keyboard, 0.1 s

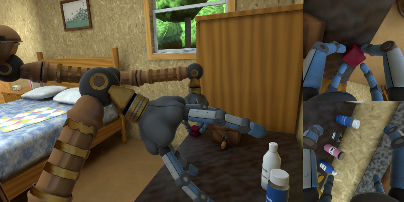R 125 235 397, 84 54 -9, 40 -71 -57, 195, tips 0 -110 179, 109 0 179, 0 109 179, -109 0 179. L 193 430 996, -1 100 0, -76 0 -65, 63, tips 0 42 178, 41 0 178, 0 -41 178, -41 0 178. Camera 473, -2 27 96, 100 7 0

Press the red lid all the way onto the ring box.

L> z4 index -1 0 0 middle 0 1 1 ring 1 0 1
